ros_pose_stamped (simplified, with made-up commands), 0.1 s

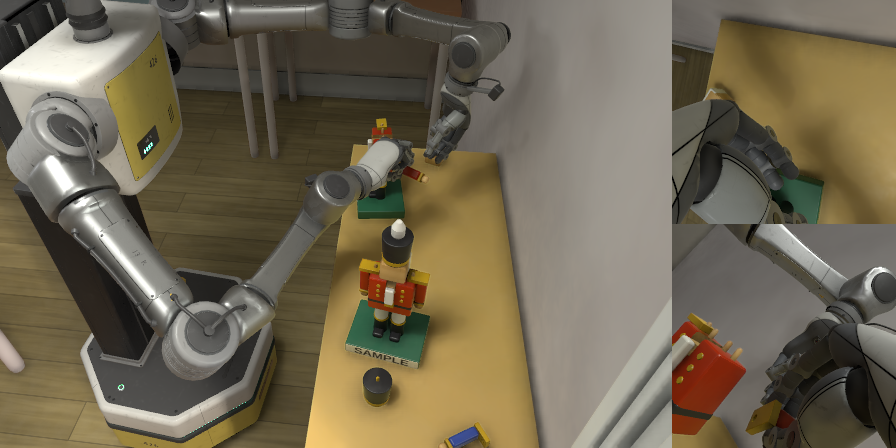R 621 87 174, 42 59 -69, 34 61 72, 15, tips 16 35 134, 26 66 135, 7 66 135, -11 46 60. L 685 144 179, -45 -50 -74, -31 -69 66, 30, tips 15 -27 135, 26 -73 136, 7 -73 135, -11 -45 67. Base. Camera 689 -835 899, -16 70 -70, 98 21 -1
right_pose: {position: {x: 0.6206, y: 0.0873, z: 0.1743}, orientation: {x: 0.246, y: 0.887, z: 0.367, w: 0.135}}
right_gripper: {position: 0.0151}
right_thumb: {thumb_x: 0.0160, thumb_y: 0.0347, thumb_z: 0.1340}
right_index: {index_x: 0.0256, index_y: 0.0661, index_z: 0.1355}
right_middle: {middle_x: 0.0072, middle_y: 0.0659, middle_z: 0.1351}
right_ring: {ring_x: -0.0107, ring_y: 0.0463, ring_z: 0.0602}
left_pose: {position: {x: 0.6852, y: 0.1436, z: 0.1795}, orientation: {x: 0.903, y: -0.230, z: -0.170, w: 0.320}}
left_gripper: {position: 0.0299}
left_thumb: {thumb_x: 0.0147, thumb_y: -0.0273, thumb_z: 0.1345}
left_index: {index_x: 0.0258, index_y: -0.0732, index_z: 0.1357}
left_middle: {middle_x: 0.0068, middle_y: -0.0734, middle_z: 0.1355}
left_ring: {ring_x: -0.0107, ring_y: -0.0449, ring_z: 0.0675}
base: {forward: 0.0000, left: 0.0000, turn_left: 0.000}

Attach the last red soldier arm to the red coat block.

right_pose: {position: {x: 0.6171, y: 0.0885, z: 0.1796}, orientation: {x: 0.284, y: 0.871, z: 0.395, w: 0.066}}
right_gripper: {position: 0.0001}
right_thumb: {thumb_x: 0.0180, thumb_y: 0.0567, thumb_z: 0.1259}
right_index: {index_x: 0.0235, index_y: 0.0549, index_z: 0.1316}
right_middle: {middle_x: 0.0060, middle_y: 0.0566, middle_z: 0.1303}
right_ring: {ring_x: -0.0106, ring_y: 0.0459, ring_z: 0.0603}
left_pose: {position: {x: 0.6861, y: 0.1895, z: 0.1618}, orientation: {x: 0.932, y: -0.220, z: -0.143, w: 0.252}}
left_gripper: {position: 0.0416}
left_thumb: {thumb_x: 0.0137, thumb_y: -0.0203, thumb_z: 0.1345}
left_index: {index_x: 0.0258, index_y: -0.0812, index_z: 0.1357}
left_middle: {middle_x: 0.0068, middle_y: -0.0804, middle_z: 0.1355}
left_ring: {ring_x: -0.0107, ring_y: -0.0439, ring_z: 0.0715}
